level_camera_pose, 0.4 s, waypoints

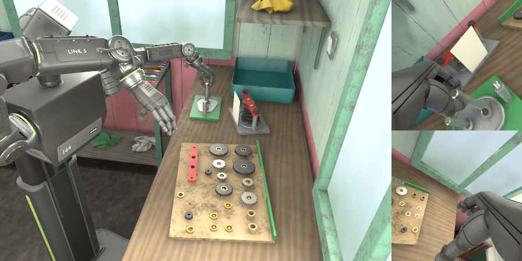R -100 466 700, 0 100 0, 89 0 -46, 81, tips 13 -10 103, 18 89 104, 3 90 105, -11 90 102, -24 88 86. L 58 730 1423, 1 100 -4, -99 2 15, 9, tips 12 -27 104, 19 -49 105, 6 -49 105, -9 -36 47, -18 -35 42. Base. Camera 883, 0 57 82, 100 0 0
R475617425500600500589500454081t500500500i500500500m500500500r500500500l500500500 L515682606501600496401502515009t500500500i500500500m500500500r500500500l500500500 B500500500

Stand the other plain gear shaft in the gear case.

L514689607502600497401502514000t501489496i499507498m500504498r500501500
